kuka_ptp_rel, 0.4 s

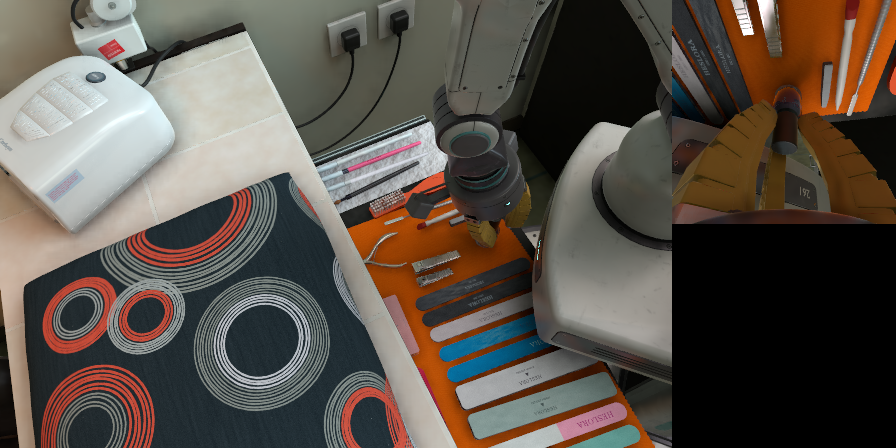R joints -21 32 145 19 150, 232 67 -26, -27 -11 -96, 76 -63 -15, 23. Torso joints 366. Camera 254 462 649, 24 -42 -87, -93 -37 -8

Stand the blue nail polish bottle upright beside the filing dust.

PTP_REL {A1 0.02, A2 -1.87, A3 0.00, A4 1.86, A5 -0.02}
GRIP(14.1)
